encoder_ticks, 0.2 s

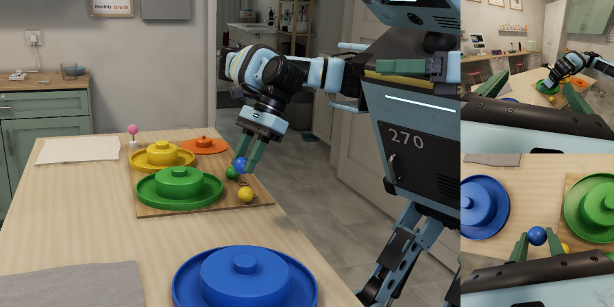R joints 125 46 -88 123 -112 88 78, 519 -180 135, 48 -2 -88, -3 -100 1, 36. L joints 85 36 -19 143 -114 65 18, 413 74 369, 53 -85 -7, -84 -51 -19, 110. Torso joints 380. Base. Camera 1109 558 493, -57 -75 -33, -80 60 2
3466,2566,1050,3443,777,3045,2941,36,3017,2461,1826,3677,755,2789,2255,110,380,0,0,2048

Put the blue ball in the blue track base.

3446,2553,1052,3422,763,2987,2853,23,3016,2461,1827,3677,756,2788,2254,110,380,0,0,2048
